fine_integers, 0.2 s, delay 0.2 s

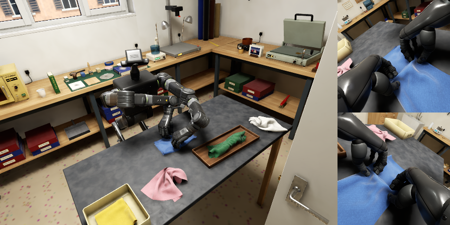R 474 -24 17, 25 3 -97, 33 -94 6, 13, tips 15 33 124, 21 60 125, 5 62 124, -12 65 121, -27 58 109. L 560 -25 17, -24 3 -97, 35 93 -6, 13, tips 15 -33 124, 21 -61 125, 4 -61 125, -12 -68 121, -28 -57 109. Base. Camera 1298 -556 823, -70 46 -54, 59 81 -8
47400,-2440,1664,30554,5364,3933,1299,1544,3290,12356,2056,6006,12537,458,6171,12419,-1198,6489,12127,-2726,5812,10925,56047,-2479,1684,-5275,-28458,254,1321,1542,-3259,12403,2118,-6068,12471,406,-6091,12505,-1202,-6764,12149,-2795,-5733,10908,0,0,0

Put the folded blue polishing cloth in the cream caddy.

47166,-2336,1552,30616,5346,3882,1369,1546,3184,12365,2054,5997,12539,453,6164,12383,-1277,6574,12198,-2738,5884,10927,56291,-2296,1505,-5137,-28419,69,1385,1540,-3230,12446,2116,-6076,12470,398,-6004,12458,-1262,-6715,12103,-2788,-5728,10909,3,3,4
